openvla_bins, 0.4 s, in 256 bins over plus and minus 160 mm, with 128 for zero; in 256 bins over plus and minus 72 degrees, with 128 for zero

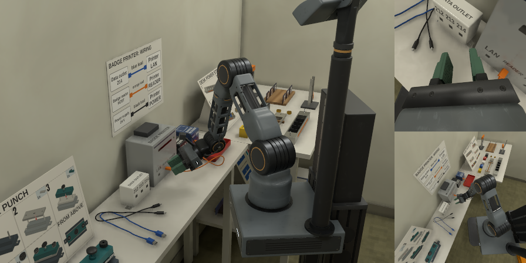R -92 139 1803, -85 53 -2, -37 -56 74, 34. Base. Camera 978, 0 -91 -41

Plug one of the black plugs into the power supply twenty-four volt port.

127 142 97 137 82 104 92 128 128 128
